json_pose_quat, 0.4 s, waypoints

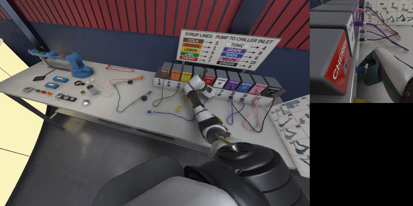R 421 -666 41, 32 -48 -82, -83 -56 1, 0, tips 8 39 121, 15 61 127, 7 46 63, -10 44 56, -22 42 51. Base. Head -25 48. Camera 75 -37 600, 58 -28 -76, -42 -91 1
{"arm": {"position": [0.421, -0.666, 0.041], "rotation": [0.146, 0.842, -0.445, 0.266], "gripper": 0.000, "thumb": [0.008, 0.039, 0.121], "index": [0.015, 0.061, 0.127], "middle": [0.007, 0.046, 0.063], "ring": [-0.010, 0.044, 0.056], "little": [-0.022, 0.042, 0.051]}, "base": [0.000, 0.000, 0.000], "head": [-0.436, 0.838]}

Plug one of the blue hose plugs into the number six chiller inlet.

{"arm": {"position": [0.417, -0.666, 0.039], "rotation": [0.111, 0.890, -0.339, 0.285], "gripper": 0.014, "thumb": [0.009, 0.027, 0.122], "index": [0.014, 0.072, 0.126], "middle": [0.007, 0.046, 0.065], "ring": [-0.010, 0.043, 0.058], "little": [-0.021, 0.041, 0.051]}, "base": [0.000, 0.000, 0.001]}
